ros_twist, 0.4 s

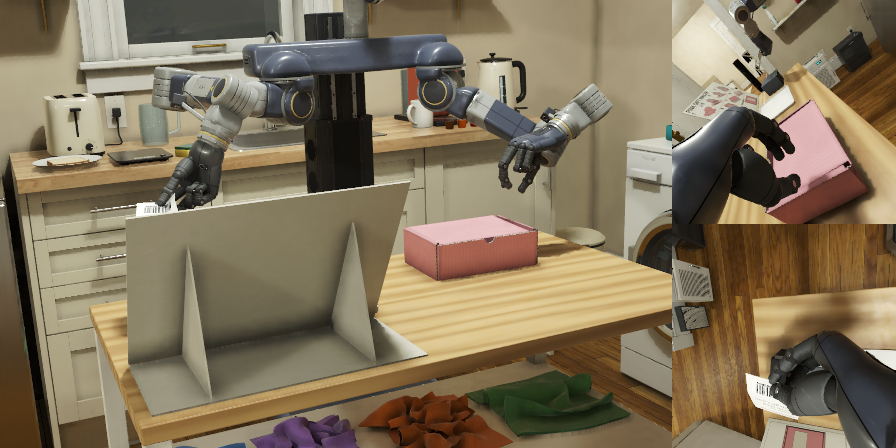R 500 -602 204, 53 -75 -40, -53 8 -85, 0, tips 19 44 124, 27 54 125, 5 51 123, -10 42 56, -22 42 51. L 511 136 151, -1 -34 -94, 5 94 -35, 23, tips 15 -28 125, 24 -65 125, 6 -66 125, -10 -40 66, -22 -39 59. Base. Camera 1950 -869 494, -90 37 -23, 39 92 -5

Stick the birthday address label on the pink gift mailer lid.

right_twist: {linear: {x: 0.000, y: 0.005, z: 0.000}, angular: {x: 0.00, y: 0.00, z: -0.02}}
right_gripper: {position: 0.000}
right_thumb: {thumb_x: -0.006, thumb_y: -0.006, thumb_z: 0.005}
right_index: {index_x: 0.000, index_y: 0.000, index_z: 0.001}
right_middle: {middle_x: 0.002, middle_y: 0.012, middle_z: 0.010}
right_ring: {ring_x: 0.000, ring_y: 0.005, ring_z: -0.003}
right_little: {little_x: 0.000, little_y: 0.000, little_z: 0.000}
left_twist: {linear: {x: 0.001, y: 0.000, z: 0.000}, angular: {x: 0.00, y: 0.00, z: 0.00}}
left_gripper: {position: 0.023}
left_thumb: {thumb_x: 0.000, thumb_y: 0.000, thumb_z: 0.000}
left_index: {index_x: 0.000, index_y: 0.000, index_z: 0.000}
left_middle: {middle_x: 0.000, middle_y: 0.000, middle_z: 0.000}
left_ring: {ring_x: 0.000, ring_y: 0.000, ring_z: 0.000}
left_little: {little_x: 0.000, little_y: 0.000, little_z: 0.000}
cmd_vel: {linear: {x: 0.000, y: 0.000}, angular: {z: 0.000}}
